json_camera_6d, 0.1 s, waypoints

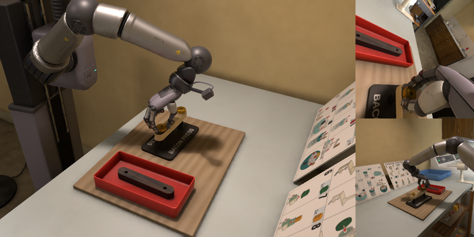R -43 21 824, -3 84 54, -95 14 -27, 22, tips 12 21 104, 20 55 105, 5 57 105, -8 36 47. Base. Camera 559, 3 -84 -54
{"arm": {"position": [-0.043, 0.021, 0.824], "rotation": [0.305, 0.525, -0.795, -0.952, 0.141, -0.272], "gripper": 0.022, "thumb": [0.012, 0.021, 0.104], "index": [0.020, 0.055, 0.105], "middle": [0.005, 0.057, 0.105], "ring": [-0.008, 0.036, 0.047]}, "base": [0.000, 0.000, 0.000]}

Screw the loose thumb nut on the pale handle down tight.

{"arm": {"position": [-0.043, 0.021, 0.824], "rotation": [0.278, 0.527, -0.803, -0.960, 0.128, -0.248], "gripper": 0.008, "thumb": [0.014, 0.032, 0.102], "index": [0.019, 0.050, 0.103], "middle": [0.005, 0.052, 0.103], "ring": [-0.008, 0.035, 0.048]}, "base": [0.000, 0.000, 0.000]}
